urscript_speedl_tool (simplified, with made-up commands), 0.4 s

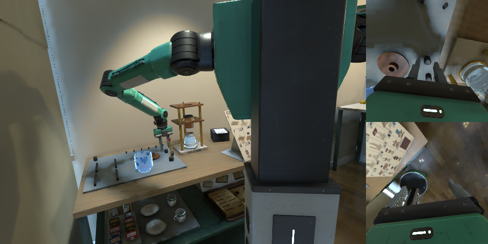R 691 -10 961, 0 100 0, 99 0 -16, 110. L -143 407 1142, 5 100 2, 93 -5 37, 36. Base. Camera 461, -2 22 98, 100 7 0

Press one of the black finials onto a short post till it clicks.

right: speedl(in_tool([0.000, 0.000, 0.000, 0.00, 0.00, 0.00]), a=5)
right: rq_move(0)
left: speedl(in_tool([0.001, 0.003, 0.063, -0.01, 0.00, 0.00]), a=5)
left: rq_move(172)
set_base([0.000, 0.000, 0.000])
